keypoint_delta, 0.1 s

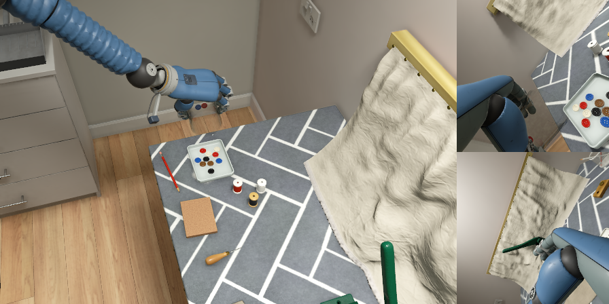R 41 781 106, 7 -7 99, 95 32 -4, 154, tips 26 -17 196, 37 167 199, 7 168 200, -22 168 194. L -59 993 995, 5 92 38, -97 14 -21, 90, tips 26 -11 198, 36 -125 200, 7 -129 199, -22 -125 193. Camera 1094, 2 77 64, 100 -2 0

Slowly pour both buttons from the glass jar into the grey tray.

R500500500500500500500500500 L501500498512497506484502499t499468497i500518497m500510498r500504500
